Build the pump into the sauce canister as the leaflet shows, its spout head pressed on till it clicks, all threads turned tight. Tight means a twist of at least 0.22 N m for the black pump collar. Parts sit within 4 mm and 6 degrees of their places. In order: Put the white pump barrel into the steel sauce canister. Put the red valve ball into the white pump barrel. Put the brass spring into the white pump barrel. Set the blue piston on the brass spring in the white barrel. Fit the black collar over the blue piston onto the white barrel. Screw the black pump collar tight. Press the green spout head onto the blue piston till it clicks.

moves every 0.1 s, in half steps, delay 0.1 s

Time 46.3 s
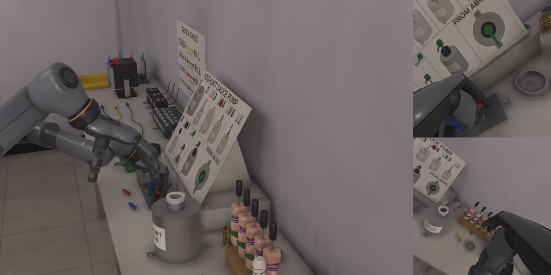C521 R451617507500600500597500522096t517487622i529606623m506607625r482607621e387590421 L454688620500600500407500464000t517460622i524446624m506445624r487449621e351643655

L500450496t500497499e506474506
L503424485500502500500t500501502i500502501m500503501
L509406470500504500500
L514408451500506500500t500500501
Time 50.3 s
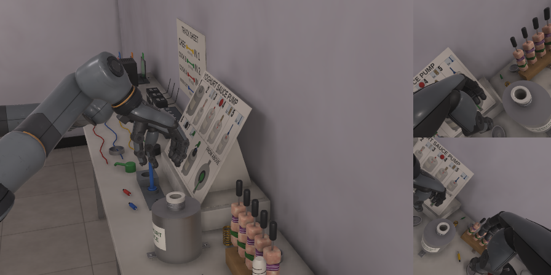C521 R471618528500600499593501537042t517518624i526576625m506578624r485580621e411593439 L465642582500600500403500478039t517481624i526426625m506426625r485426621e384629639

R564548567502482499500t499497500i500503500m500501500 L472504595
R564554567501482497500 L472508598
R561560565501482497500t500496500m500501500 L473512597
R559564561502482499500e534528557 L472514595
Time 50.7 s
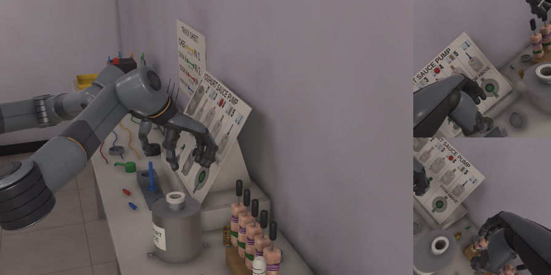C521 R485630543499600499587501550046t517516624i526578625m506579624r485579621e421600452 L459643603500600500403500478039t517481624i526426625m506426625r485426621e369629651

R556568556502480499500e528528555 L471520593
R552574553502480499500 L471524593
R548582549502482499500 L472532591
R543588545501484497500 L475538587e429488521
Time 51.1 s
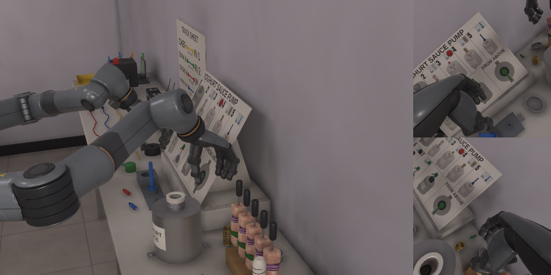C521 R497645554499600500579501562047t517515624i526578625m506579624r485579621e427607465 L453649623500600500403500478039t517481624i526426625m506426625r485426621e352629658

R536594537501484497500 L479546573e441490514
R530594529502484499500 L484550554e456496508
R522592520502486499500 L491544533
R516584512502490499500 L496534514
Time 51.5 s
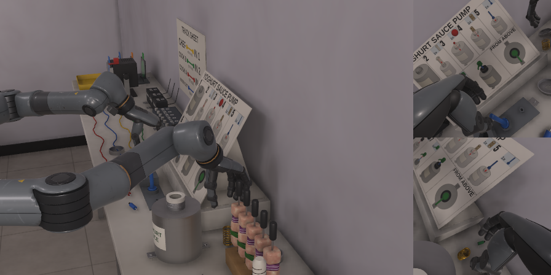C521 R503666561499600500571501571047t517515624i526578625m506579624r485579621e430617474 L449659636500600499403500478039t517481624i526426625m506426625r485426621e341628661

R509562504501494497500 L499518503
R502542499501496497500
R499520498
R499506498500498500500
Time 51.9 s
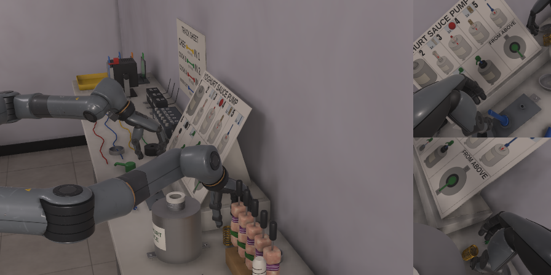C521 R504676562500600500568500573047t517515624i526578625m506579624r485579621e430622476 L449661636500600500403500478039t517481624i526426625m506426625r485426621e340629661

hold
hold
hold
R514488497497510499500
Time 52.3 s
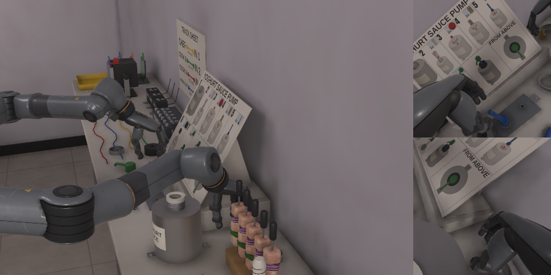C521 R504676562500600500568500574047t517515624i526578625m506579624r485579621e430622476 L449661636500600500403500478039t517481624i526426625m506426625r485426621e340629661

R530480493495520498500
R546488488491530496500e500484534
R558502484488536495500e502488554
R550510486491530496500
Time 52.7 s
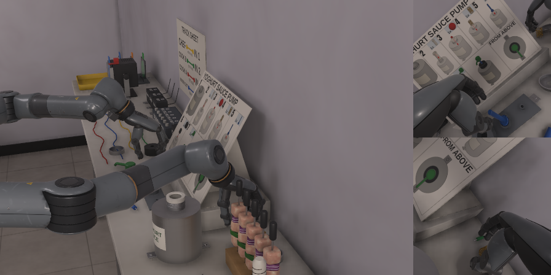C521 R512674560502600495580502561047t517515624i526578625m506579624r485579621e430620480 L449661636500600500403500478039t517481624i526426625m506426625r485426621e340628661

R530514493494520497500
R513508495496510497500
hold
hold
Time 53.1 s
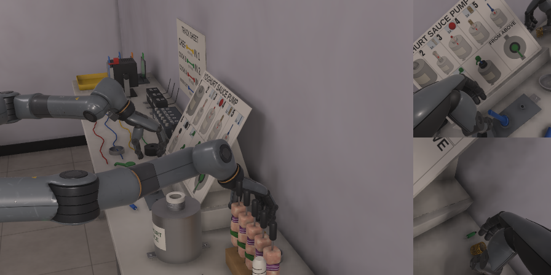C521 R518676558502600490587503550047t517515624i526578625m506579624r485579621e430620489 L449661636500600500403500477039t517481624i526426625m506426625r485426621e340629661

hold
R506498499503512501500
R511496496504526500500
R516496496507542501500
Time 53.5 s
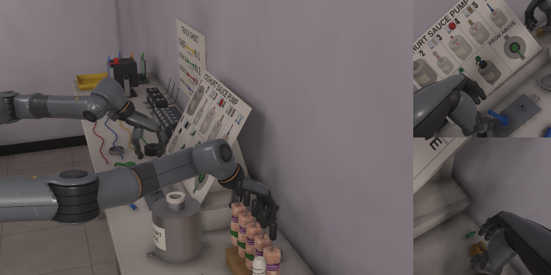C521 R519675557501600492590502544047t517515624i526578625m506579624r485579621e430620489 L449661636500600500403500477039t517481624i526426625m506426625r485426621e340629661

R521498493509552500500
R519500494509552500500
R517502493507548501500
R513504495504536500500
